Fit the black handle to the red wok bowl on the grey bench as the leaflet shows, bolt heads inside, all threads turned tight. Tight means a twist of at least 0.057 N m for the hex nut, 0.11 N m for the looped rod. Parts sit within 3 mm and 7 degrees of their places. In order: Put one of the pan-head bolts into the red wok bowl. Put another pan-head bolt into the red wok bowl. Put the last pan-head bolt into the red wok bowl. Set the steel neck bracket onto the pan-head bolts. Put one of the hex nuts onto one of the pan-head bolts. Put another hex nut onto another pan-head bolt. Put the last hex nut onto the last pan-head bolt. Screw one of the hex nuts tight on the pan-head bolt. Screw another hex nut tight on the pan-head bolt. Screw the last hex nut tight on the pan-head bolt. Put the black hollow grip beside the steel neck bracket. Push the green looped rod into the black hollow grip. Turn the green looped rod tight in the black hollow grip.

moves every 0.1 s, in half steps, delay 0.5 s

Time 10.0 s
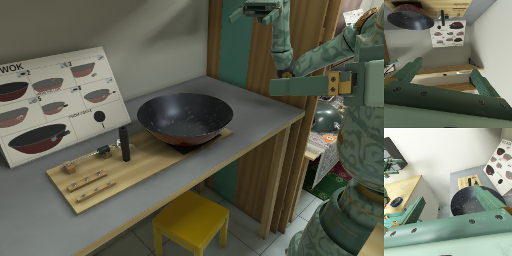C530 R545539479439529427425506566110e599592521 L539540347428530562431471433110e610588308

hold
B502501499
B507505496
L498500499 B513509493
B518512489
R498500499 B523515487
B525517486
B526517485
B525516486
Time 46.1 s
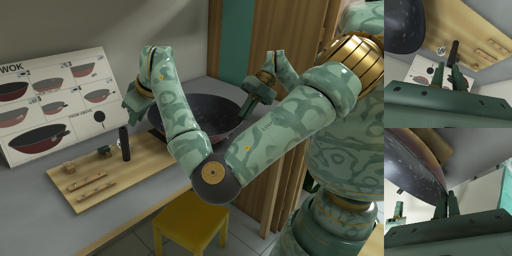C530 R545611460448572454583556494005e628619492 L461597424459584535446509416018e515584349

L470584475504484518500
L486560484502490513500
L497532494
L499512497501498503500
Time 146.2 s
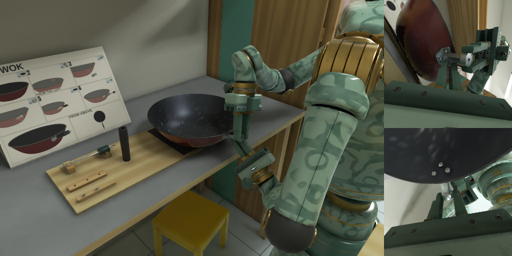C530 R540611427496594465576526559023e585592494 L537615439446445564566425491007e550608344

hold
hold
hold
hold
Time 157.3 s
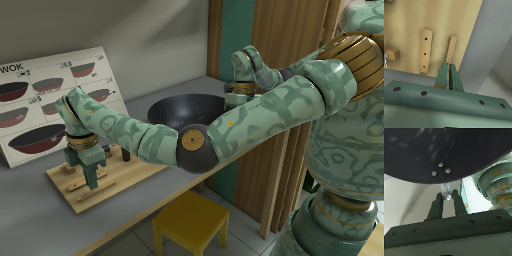C530 R540611427496594465576525559023e585592494 L440623391497600499566501425007e506574360

L539444460489524533500
L554460483490532524500
L578490511494542511500e552314448
L600522532501550498500e548330478
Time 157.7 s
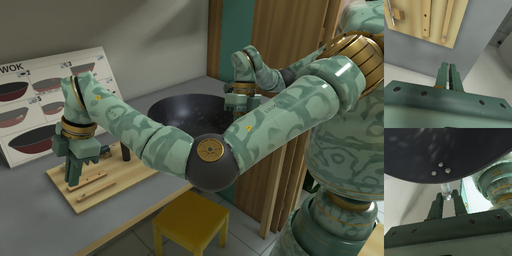C530 R540611427496594465576525559023e585592494 L436607373469594491567515427007e511569342

L613548543509552487500
L610560549519550481500
L598558558531542480500
L585546565542534484500
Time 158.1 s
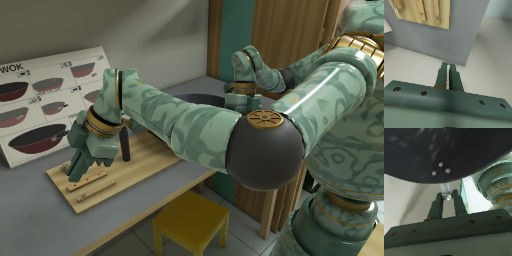C530 R540611427496594465576525559023e585592494 L442597365446584491551524417007e524547320

L571524567555522490500
L554500560562510494500
L533484545554502497500e487460525
L517480532543498500500e475458534
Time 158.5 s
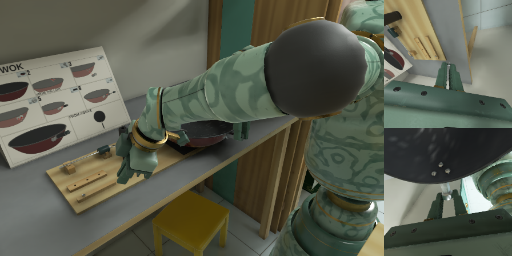C530 R540611427496594465576526559023e586592494 L467607376454587519516529406007e532522317

L517480527538498497500e485480519
L514478521535498498500e495500504
L517472523544498498500e498514495
L524462531562496494500
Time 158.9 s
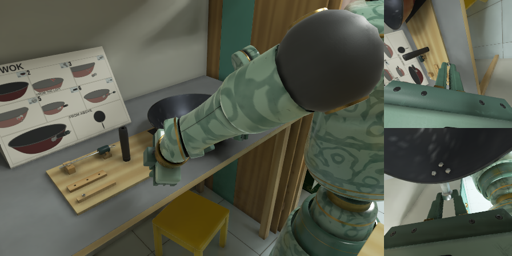C530 R540611427496594465576525559023e586592494 L481610389464574557507563422007e535520316

L532458533578494489500
L538466531588496487500
L546488533588496487500
L553520541585496488500
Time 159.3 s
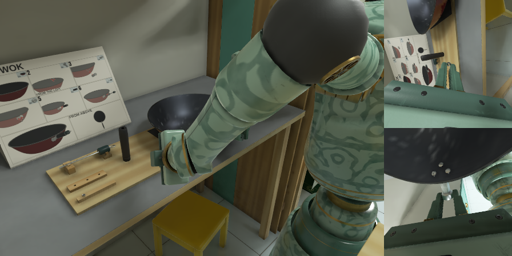C530 R540611427496594465576525559023e585592494 L485605394464557574510581442007e532514321

L560546550575494490500
L567562558562492490500
L573564568550492490500e530678543
L577558572540492492500
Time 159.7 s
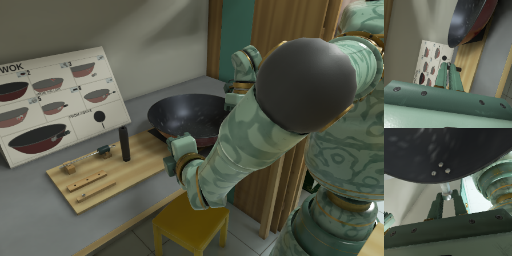C530 R540611427496594465576526559023e585592494 L492598401464511593519598496007e531526317

L579550573534492491500
L582542577528492490500
L580534576525492491500
L570526564520494492500
